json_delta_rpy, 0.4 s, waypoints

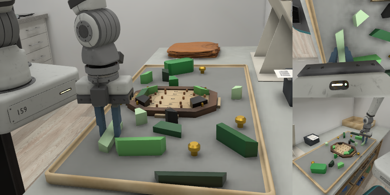R 437 -22 37, 0 0 -100, 94 34 0, 22. Camera 832 -497 340, -50 79 -35, 86 51 -7

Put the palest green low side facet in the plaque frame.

{"arm": {"position": {"x": 0.1, "y": 0.0, "z": 9.3}, "grip": 0.00}}
